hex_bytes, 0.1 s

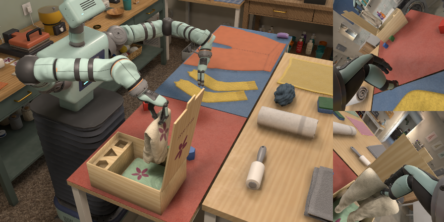R -36 689 917, 9 100 -3, 92 -10 -37, 2, tips 12 25 105, 18 39 105, 4 40 106. L 139 882 1461, -1 100 -9, 14 9 99, 31, tips 13 -18 104, 18 -61 105, 3 -61 105. Base. Camera 1004, -2 58 81, 100 3 0

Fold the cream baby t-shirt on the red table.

87580F7F9800800800FFF8008008008008008008008008008008008008008008009E8800800800800800800800800800800800800
